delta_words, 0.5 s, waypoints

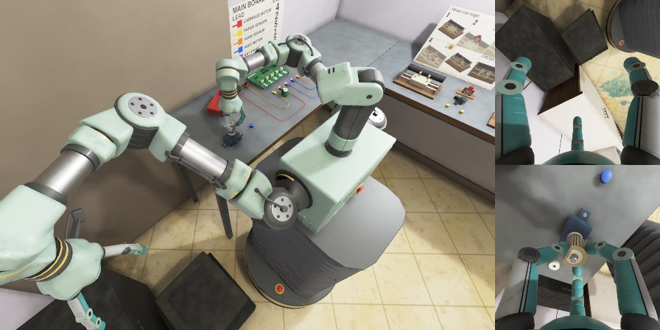R -71 683 699, 0 100 -1, 68 -1 -74, 28, tips 0 -23 146, 18 11 144, -20 12 146. L -296 509 82, 0 100 0, 73 0 68, 142, tips 0 82 147, 71 -41 147, -71 -41 147. Base. Camera 787, -1 81 58, 100 1 0

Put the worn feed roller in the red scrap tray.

R left 15 up 50 away 48 ccw 7 close 15t500511495i489493495m516490492 L right 0 tipaway 0 B500500500
